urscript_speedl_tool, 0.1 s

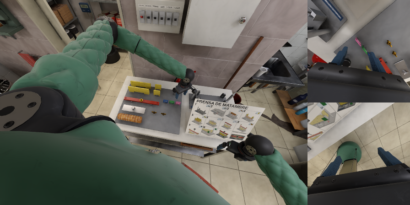R 432 694 93, 0 100 0, 88 0 -48, 110. L 208 699 507, 1 100 0, -88 1 -47, 66. Base. Head 29 57. Camera 856, 0 84 53, 100 0 0

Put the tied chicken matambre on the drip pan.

speedl(in_tool([0.000, 0.000, 0.000, 0.00, 0.00, 0.00]), a=5) # right
rq_move(0) # right
speedl(in_tool([-0.113, 0.212, 0.019, -0.02, 0.05, -0.54]), a=5) # left
rq_move(102) # left
set_base([0.000, 0.000, 0.00])
set_head([0.00, 0.00])
